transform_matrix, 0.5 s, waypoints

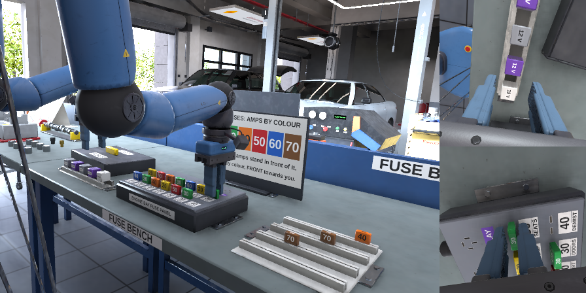R 450 -134 931, 0 -1 -100, -100 -4 0, 18. L 366 305 983, 0 0 -100, 100 3 0, 44. Base. Camera -115 -656 1176, 73 66 -18, 68 -73 5
right matrix: 0.038 -0.999 -0.003 0.450 -0.999 -0.038 -0.007 -0.134 0.007 0.003 -1.000 0.931; gripper: 0.018
left matrix: -0.032 0.999 0.003 0.366 0.999 0.032 0.002 0.305 0.002 0.003 -1.000 0.983; gripper: 0.044
base: 0.000 0.000 0.000

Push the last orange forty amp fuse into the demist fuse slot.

right matrix: 0.031 -1.000 -0.004 0.451 -1.000 -0.031 0.002 -0.138 -0.002 0.004 -1.000 0.949; gripper: 0.024
left matrix: -0.032 0.999 0.003 0.365 0.999 0.032 0.001 0.305 0.001 0.004 -1.000 0.984
base: -0.001 0.000 0.000
